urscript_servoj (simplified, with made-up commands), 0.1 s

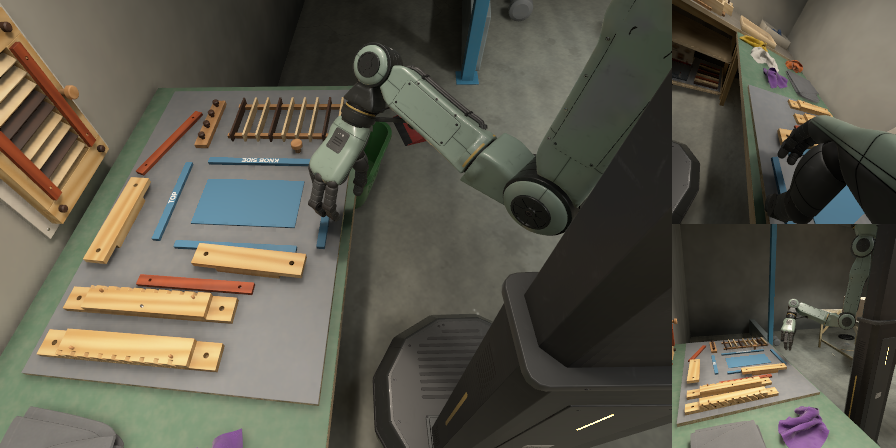R joints -43 -2 109 39 -104 -81, 239 323 109, -1 1 -100, -70 71 1, 57, tips 19 18 149, 31 94 150, 8 95 150, -14 48 80. Torso joints 770. Base. Camera -276 273 746, 58 8 -81, 1 -100 -10
servoj([-0.7575, -0.0369, 1.8953, 0.6829, -1.8139, -1.4067])
rq_move(128)
set_thumb([0.019, 0.018, 0.149])
set_index([0.031, 0.094, 0.150])
set_middle([0.008, 0.095, 0.150])
set_ring([-0.014, 0.048, 0.080])
set_torso([0.770])
set_base([0.000, 0.000, 0.0000])

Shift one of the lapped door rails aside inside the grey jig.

servoj([-0.9048, 0.0790, 1.7630, 0.6908, -1.8107, -1.4297])
set_middle([0.008, 0.094, 0.149])
set_base([0.000, 0.000, 0.0004])
